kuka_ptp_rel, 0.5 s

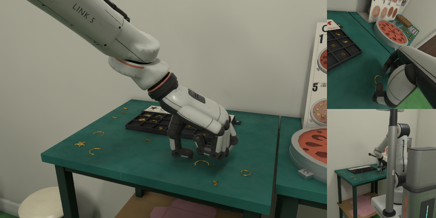R joints -1 -5 129 -61 50 82, 536 -93 865, 8 3 -100, 50 -87 1, 19, tips 24 38 155, 24 95 157, 9 62 106, -14 57 94, -30 55 84. Torso joints 374. Base. Camera 16 -345 1198, 78 53 -34, 56 -83 -2

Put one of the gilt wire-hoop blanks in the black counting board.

PTP_REL {A1 0.71, A2 -1.15, A3 1.86, A4 0.05, A5 -0.46, A6 0.89}
GRIP(19.7)
